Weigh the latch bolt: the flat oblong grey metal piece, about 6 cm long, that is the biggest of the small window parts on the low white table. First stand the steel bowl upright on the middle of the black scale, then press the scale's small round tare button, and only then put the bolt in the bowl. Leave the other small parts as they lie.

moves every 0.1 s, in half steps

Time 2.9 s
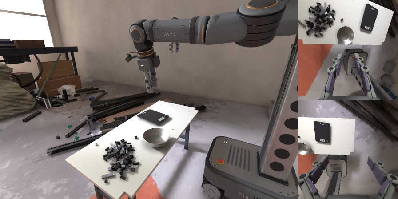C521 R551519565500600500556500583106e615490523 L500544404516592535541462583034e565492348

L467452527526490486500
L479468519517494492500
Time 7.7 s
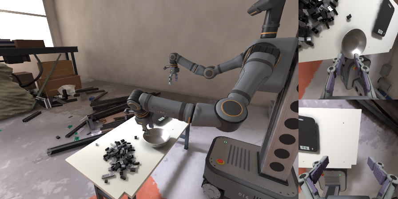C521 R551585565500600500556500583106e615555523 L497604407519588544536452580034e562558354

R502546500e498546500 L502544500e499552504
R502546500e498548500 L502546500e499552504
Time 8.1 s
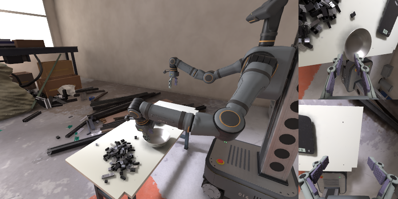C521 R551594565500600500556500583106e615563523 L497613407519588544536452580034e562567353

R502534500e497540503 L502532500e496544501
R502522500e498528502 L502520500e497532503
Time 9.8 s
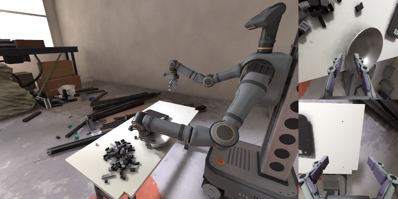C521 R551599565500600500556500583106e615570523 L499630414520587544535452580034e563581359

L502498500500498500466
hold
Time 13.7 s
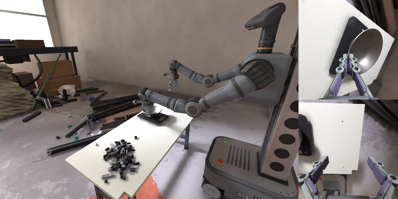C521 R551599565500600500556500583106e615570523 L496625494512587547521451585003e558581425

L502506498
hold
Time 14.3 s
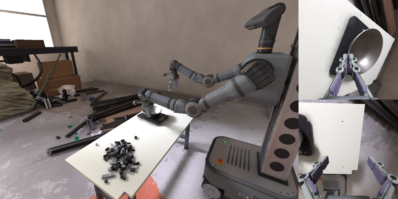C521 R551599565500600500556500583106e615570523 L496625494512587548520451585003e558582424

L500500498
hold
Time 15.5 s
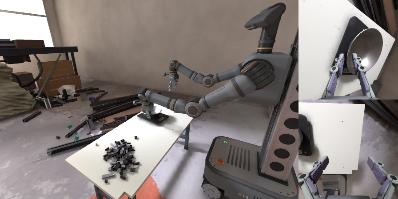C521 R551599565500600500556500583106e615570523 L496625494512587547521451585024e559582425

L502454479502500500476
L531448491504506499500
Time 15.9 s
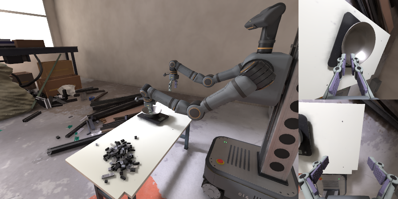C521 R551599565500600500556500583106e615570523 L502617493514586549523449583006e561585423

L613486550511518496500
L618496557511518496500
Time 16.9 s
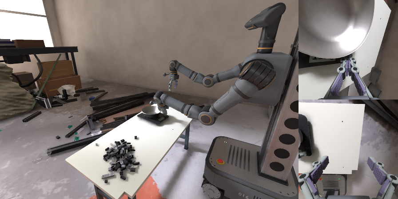C521 R551599565500600500556500583106e615570523 L528630506524581554532441574000e579596428

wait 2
L502502500
L502506500
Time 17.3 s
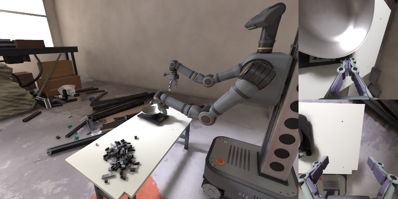C521 R551599565500600500556500583106e615570523 L528630506524581554532441574000e579596427

L502508500
L500508500
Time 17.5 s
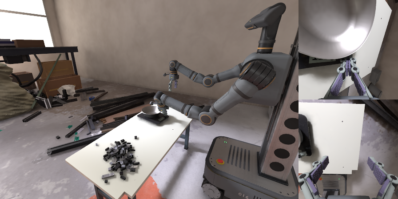C521 R551599565500600500556500583106e615570523 L528631506524581554532441574000e579596427

L500506498
L500506498
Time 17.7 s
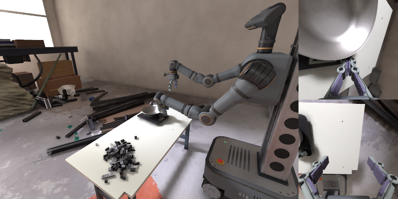C521 R551599565500600500556500583106e615570523 L528632506524581554532441574000e579596427

L502506498
L502508500
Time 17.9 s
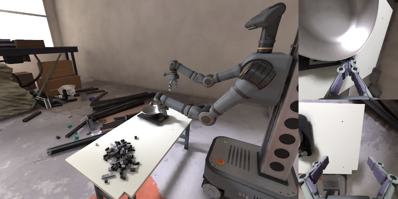C521 R551599565500600500556500583106e615570523 L528632506524581554532441574000e579596427

L502508500
L502498500
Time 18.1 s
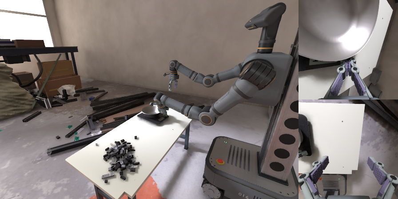C521 R551599565500600500556500583106e615570523 L528632506524581554532441574000e579596427

hold
hold
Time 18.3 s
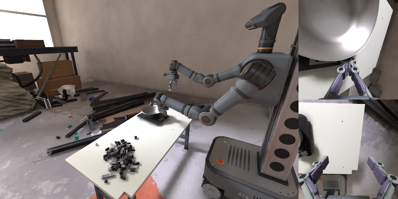C521 R551599565500600500556500583106e615570523 L528632506524581554532441574000e579596427

hold
hold
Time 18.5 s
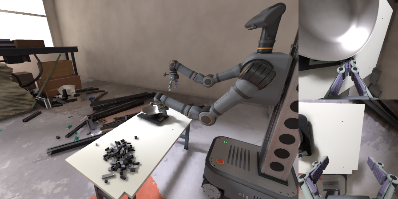C521 R551599565500600500556500583106e615570523 L528632506524581554532441574000e579596427

hold
L502474500
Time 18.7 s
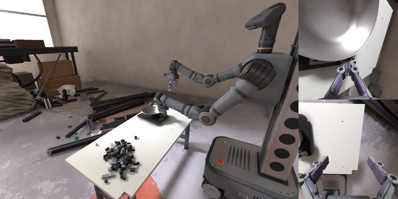C521 R551599565500600500556500583106e615570523 L528632506524581554532441574000e579596427

L502444498
L493414487498498500500
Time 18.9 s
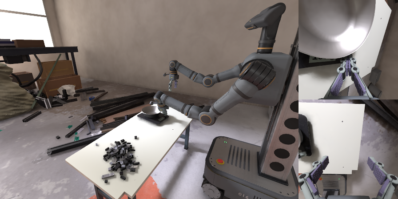C521 R551599565500600500556500583106e615570523 L528628506524581554532441574000e579596428

L484406471497496503523
L465426442493490504500
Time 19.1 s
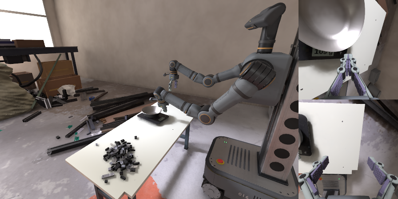C521 R551599565500600500556500583106e615570523 L527620504523582553532442575000e578595428

L451454414489486506500
L441482394485484507500
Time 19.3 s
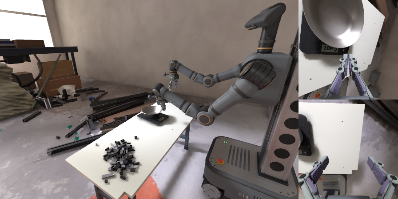C521 R551599565500600500556500583106e615570523 L523615497519583552530445578006e575595424

L437494387485482507500
L435500387486482509500
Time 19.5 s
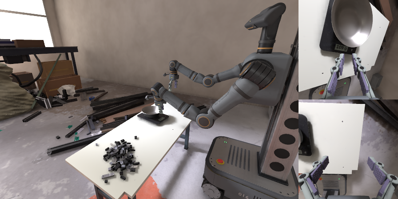C521 R551599565500600500556500583106e615570523 L517615488514586549527449582023e572596418

L435502387486482509500
L435502387484482510500
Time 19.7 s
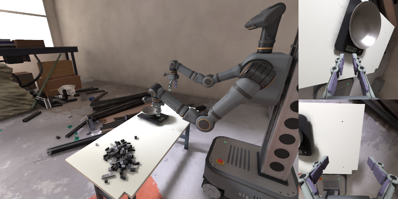C521 R551599565500600500556500583106e615570523 L511615477509588546523453585023e569596410

L437502389483482508500
L437500389483482508500
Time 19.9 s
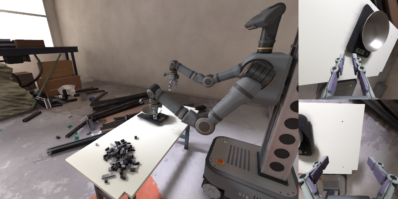C521 R551599565500600500556500583106e615570523 L506615468504591542520458589023e566595403

L437502389486482509500
L437500387486482509500
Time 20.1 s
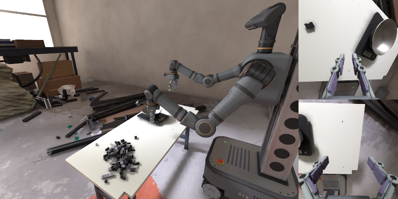C521 R551599565500600500556500583106e615570523 L500616458500593538516463591023e563594396

L435500387486482509500
L437500387484482510500
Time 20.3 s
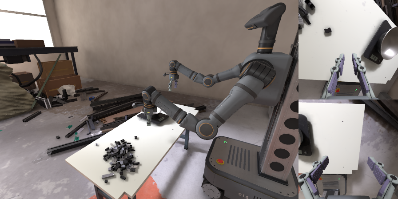C521 R551599565500600500556500583106e615570523 L494616447496594534511467594023e561592389

L437502389484482510500
L439502388484482510500
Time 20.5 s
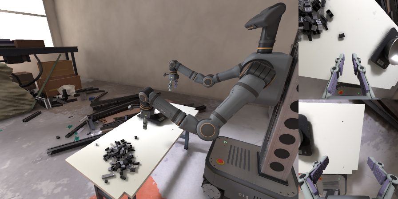C521 R551599565500600500556500583106e615570523 L489616438492595529507472596023e560589382

L437500389484480510500
L437498387484480510500
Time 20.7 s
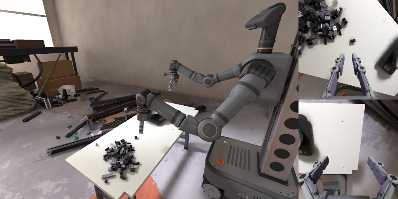C521 R551599565500600500556500583106e615570523 L483616428488596524502476597023e558586377

L437498387484482510500
L437500387486482509500
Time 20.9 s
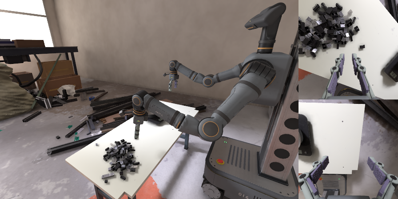C521 R551599565500600500556500583106e615570523 L477616417484597518497481598023e557583373

L437500389486482509500
L439500388484482510500
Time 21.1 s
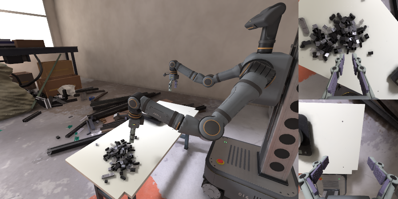C521 R551599565500600500556500583106e615570523 L471617407481597513492485599023e556580370

L440498390484482510500
L440498390484482512500
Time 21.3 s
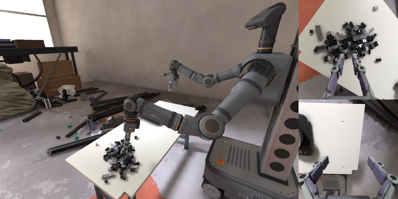C521 R551599565500600500556500583106e615570523 L466617397478597508487489599023e554577368

L440500390484482512500
L440502392484482510500
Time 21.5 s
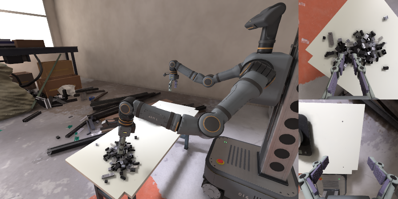C521 R551599565500600500556500583106e615570523 L460617387475597502482493598023e553575367

L443508398486482509500
L457522423487486507500
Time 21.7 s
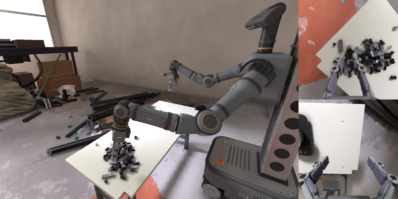C521 R551599565500600500556500583106e615570523 L455618378473596497476497597023e551572369

L473534451491492506500
L490528480
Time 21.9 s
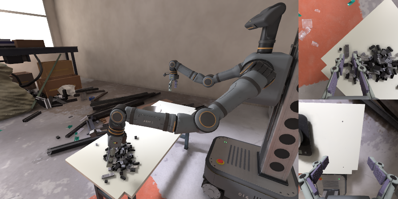C521 R551599565500600500556500583106e615570523 L452621372471596493473499596023e549571370

hold
L502502502
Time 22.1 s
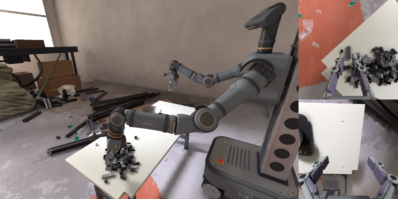C521 R551599565500600500556500583106e615570523 L451623371471595492473500596023e549572371

hold
hold
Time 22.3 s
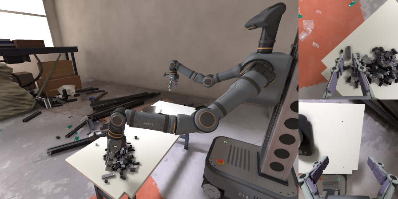C521 R551599565500600500556500583106e615570523 L451623371470595492473500596023e549572371

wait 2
L503496503
hold
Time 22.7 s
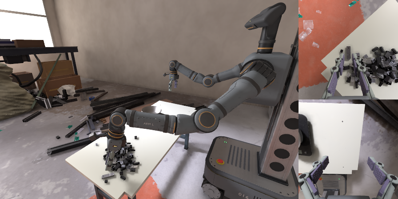C521 R551599565500600500556500583106e615570523 L451623371470595492473500596023e549572371

hold
hold
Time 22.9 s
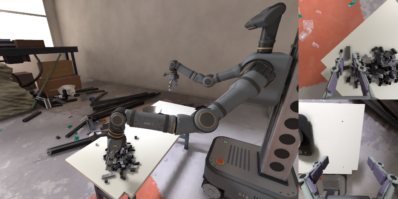C521 R551599565500600500556500583106e615570523 L451623372470595492473500596023e549572371

L502522502
L500544502
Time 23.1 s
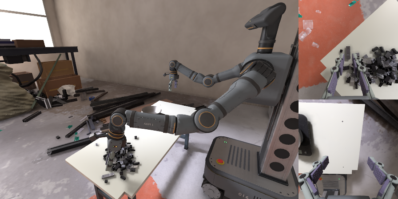C521 R551599565500600500556500583106e615570523 L451625372471595492473500596023e549572371

L502558502
L500550502
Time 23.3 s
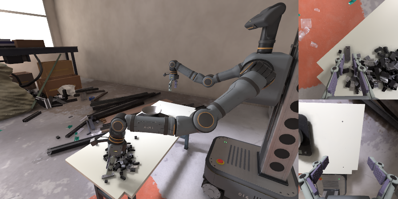C521 R551599565500600500556500583106e615570523 L451631372471595492473500596023e549573373

L502538502
L502526502
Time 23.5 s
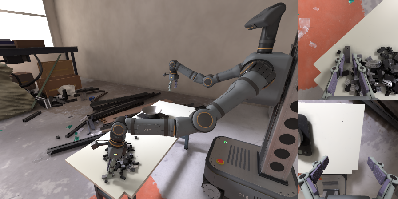C521 R551599565500600500556500583106e615570523 L451634372471595492473500596023e549574374

L502514500
hold
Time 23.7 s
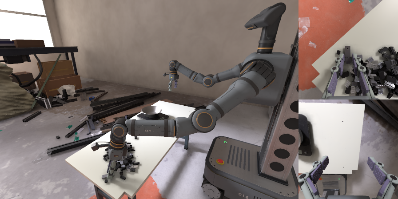C521 R551599565500600500556500583106e615570523 L451636372471595492473500596023e549574375

hold
L502496502
L502496502500500500477
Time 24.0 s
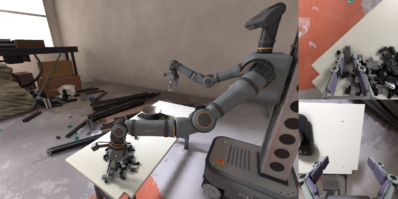C521 R551599565500600500556500583106e615570523 L451636372470595492473500596023e549574375

hold
hold
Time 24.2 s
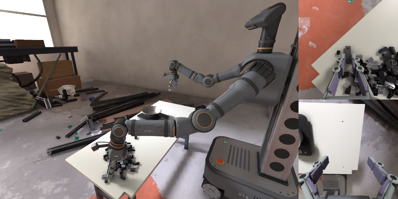C521 R551599565500600500556500583106e615570523 L451636372471595492473500596016e549574375

hold
hold
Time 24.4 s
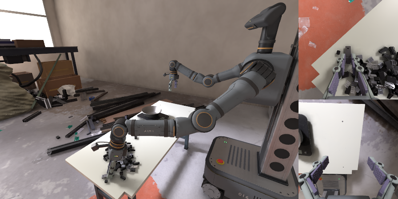C521 R551599565500600500556500583106e615570523 L451636372471595492473500596015e549574375

hold
L502484500
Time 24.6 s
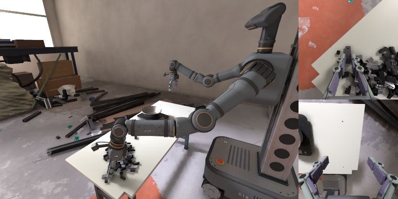C521 R551599565500600500556500583106e615570523 L451636372471595492473500596015e549574375

L502464500
L502442500
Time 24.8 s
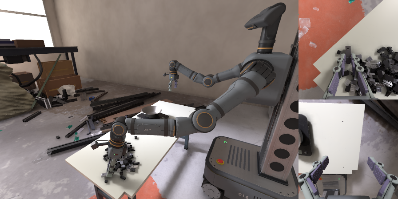C521 R551599565500600500556500583106e615570523 L451633372471595492473500596015e549574374

L504432499
L504440499
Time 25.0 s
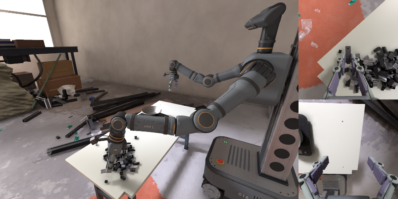C521 R551599565500600500556500583106e615570523 L451627372470595492473500596015e549573373

L504464499
L502484500
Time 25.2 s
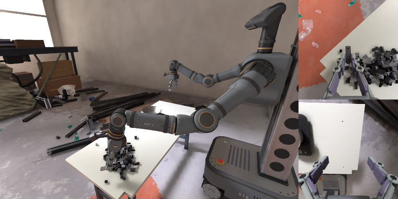C521 R551599565500600500556500583106e615570523 L451624372471595492473500596015e549572372

hold
hold
hold
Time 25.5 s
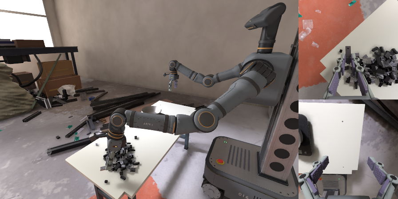C521 R551599565500600500556500583106e615570523 L451624372471595492473500596015e549572372

L512494526500506502500
L522490555500516502500
